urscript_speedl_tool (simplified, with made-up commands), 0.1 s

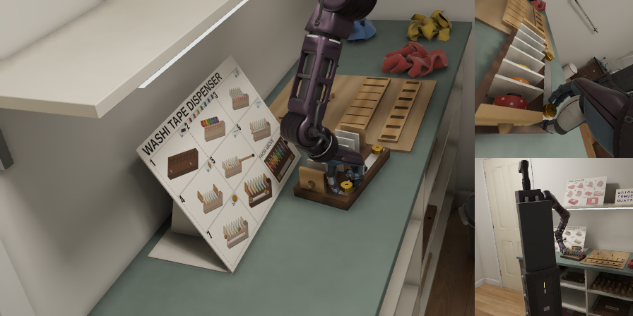R 129 742 1029, 2 100 -5, 89 0 45, 33, tips 12 16 105, 20 62 105, 6 62 105, -8 34 55, -18 33 50. Base. Camera 785, -7 53 85, 99 14 0

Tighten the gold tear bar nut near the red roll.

speedl(in_tool([0.000, 0.000, 0.000, 0.00, 0.00, 0.00]), a=5)
rq_move(149)
set_thumb([0.000, 0.000, 0.000])
set_index([0.000, 0.000, 0.000])
set_middle([0.000, 0.000, 0.000])
set_ring([0.000, 0.000, 0.000])
set_little([0.000, 0.000, 0.000])
set_base([0.000, 0.000, 0.00])
